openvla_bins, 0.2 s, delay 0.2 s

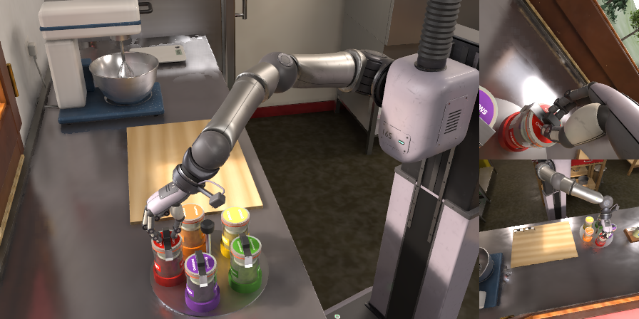R -144 147 1010, 0 84 54, -98 11 -16, 17, tips 13 24 105, 20 54 105, 6 54 105, -9 35 47. Base. Camera 1658, 0 -84 -55

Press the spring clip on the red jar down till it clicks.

129 118 122 128 128 128 54 128 128 128 128 128 128 128 128 128 129 128 131 128 128 128
